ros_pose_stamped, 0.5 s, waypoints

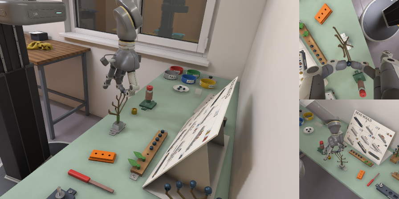R 523 -12 149, 0 -3 -100, -83 56 -2, 9, tips 0 -18 157, 30 103 173, 0 14 160, -30 95 176. Camera 796 -663 494, -22 86 -46, 95 29 9
pose: {position: {x: 0.5229, y: -0.0119, z: 0.1493}, orientation: {x: 0.466, y: -0.884, z: 0.016, w: 0.007}}
gripper: {position: 0.0090}
thumb: {thumb_x: 0.0000, thumb_y: -0.0182, thumb_z: 0.1568}
index: {index_x: 0.0303, index_y: 0.1030, index_z: 0.1734}
middle: {middle_x: 0.0000, middle_y: 0.0141, middle_z: 0.1596}
ring: {ring_x: -0.0303, ring_y: 0.0952, ring_z: 0.1757}

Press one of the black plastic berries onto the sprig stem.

pose: {position: {x: 0.5230, y: -0.0118, z: 0.1505}, orientation: {x: 0.466, y: -0.884, z: 0.016, w: 0.007}}
gripper: {position: 0.0141}
thumb: {thumb_x: 0.0000, thumb_y: -0.0214, thumb_z: 0.1570}
index: {index_x: 0.0303, index_y: 0.1041, index_z: 0.1734}
middle: {middle_x: 0.0000, middle_y: 0.0175, middle_z: 0.1597}
ring: {ring_x: -0.0303, ring_y: 0.0952, ring_z: 0.1754}
